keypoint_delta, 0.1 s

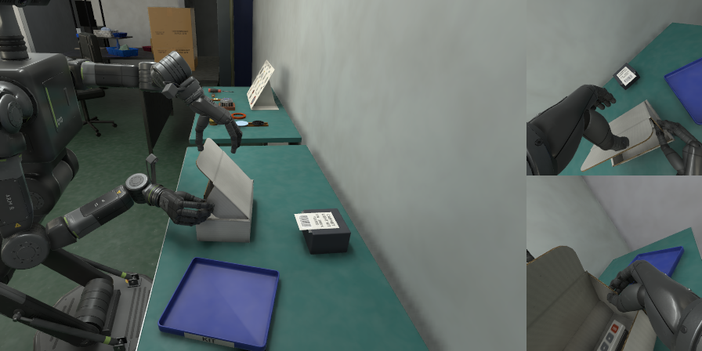R -137 493 712, 96 21 18, 21 -15 -97, 0, tips 15 40 124, 21 54 125, 4 53 126, -12 48 120, -27 51 109. L -114 338 767, 0 100 -1, -100 0 1, 74, tips 15 -2 124, 21 -91 125, 4 -91 125, -12 -92 122, -28 -94 108. Base. Camera 616, 1 48 88, 100 -3 0

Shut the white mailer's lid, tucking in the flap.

R502502501497503505499502496t498516493i499490496m500496498r500500500l500501500 L501502500505500500496500500t500500500i500500500m500500500r500500500l500500500 B500500500
